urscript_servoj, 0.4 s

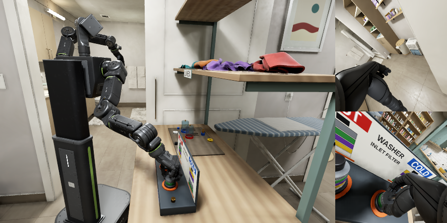R joints -48 11 106 63 64 -58 -36, -259 -655 74, 0 0 -100, 14 -99 0, 29, tips 12 16 104, 20 57 105, 5 58 105, -9 35 47, -18 35 43. L joints 146 23 -116 107 103 -68 77, 472 32 493, 0 0 -100, -100 0 0, 81, tips 13 10 103, 18 -89 104, 3 -90 105, -11 -90 102, -24 -88 86. Torso joints 802. Base. Camera -781 -802 493, 92 29 -27, 31 -95 2
servoj([-0.8453, 0.1957, 1.8559, 1.0969, 1.1130, -1.0200, -0.6285]) # right
rq_move(165) # right
set_thumb([0.012, 0.016, 0.104]) # right
set_index([0.020, 0.057, 0.105]) # right
set_middle([0.005, 0.058, 0.105]) # right
set_ring([-0.009, 0.035, 0.047]) # right
set_little([-0.018, 0.035, 0.043]) # right
servoj([2.5536, 0.3981, -2.0249, 1.8602, 1.7963, -1.1899, 1.3477]) # left
rq_move(0) # left
set_thumb([0.013, 0.010, 0.103]) # left
set_index([0.018, -0.089, 0.104]) # left
set_middle([0.003, -0.090, 0.105]) # left
set_ring([-0.011, -0.090, 0.102]) # left
set_little([-0.024, -0.088, 0.086]) # left
set_torso([0.802])
set_base([0.000, 0.000, 0.0000])

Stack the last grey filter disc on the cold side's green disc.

servoj([-0.8425, 0.1958, 1.8541, 1.0938, 1.1113, -1.0156, -0.6313]) # right
rq_move(205) # right
set_thumb([0.013, 0.015, 0.104]) # right
set_index([0.020, 0.058, 0.105]) # right
set_middle([0.006, 0.059, 0.105]) # right
set_ring([-0.009, 0.036, 0.047]) # right
set_base([0.000, 0.000, -0.0001])
